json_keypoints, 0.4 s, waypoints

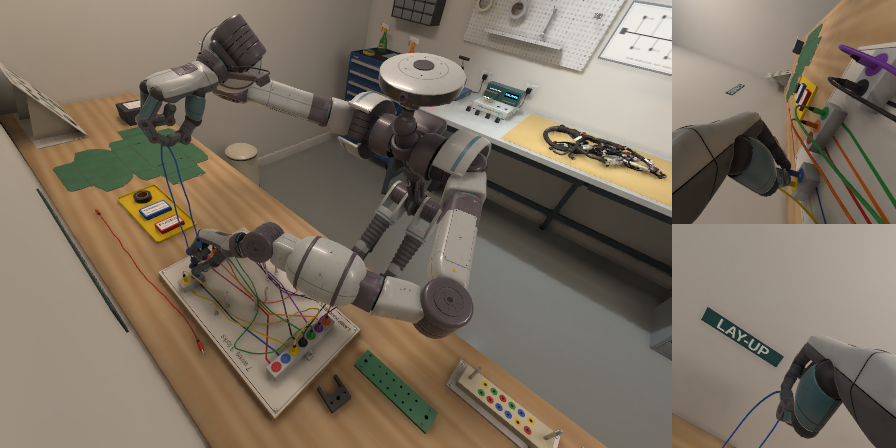R 814 -159 459, 43 -1 -90, 90 0 43, 0, tips 24 50 134, 28 65 135, 9 56 78. L 822 -172 82, 61 -23 -76, 1 96 -28, 0, tips 18 -50 153, 26 -69 156, 9 -56 79. Base. Camera 1007 428 777, -59 -45 -67, -67 73 11
{"right": {"points": [763.3, -157.6, 567.8, 805.4, -158.8, 455.0, 823.5, -158.8, 463.5], "thumb": [24.1, 50.5, 133.8], "index": [27.7, 65.3, 135.4], "middle": [8.7, 55.6, 78.2]}, "left": {"points": [748.9, -144.7, 172.4, 822.5, -162.1, 78.7, 822.4, -181.3, 84.3], "thumb": [18.1, -49.6, 152.7], "index": [26.3, -69.2, 156.1], "middle": [8.5, -55.9, 78.8]}, "base": [0.0, 0.0, 0.000]}

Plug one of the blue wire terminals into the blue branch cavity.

{"right": {"points": [765.5, -157.7, 566.9, 807.5, -158.8, 454.0, 825.6, -158.9, 462.5], "thumb": [28.3, 72.5, 119.2], "index": [32.2, 45.8, 121.8], "middle": [8.7, 55.6, 78.1]}, "left": {"points": [751.4, -143.0, 173.1, 824.2, -159.2, 78.5, 824.2, -178.5, 83.9], "thumb": [23.5, -65.8, 147.3], "index": [28.2, -49.2, 148.7], "middle": [8.6, -56.0, 78.9]}}
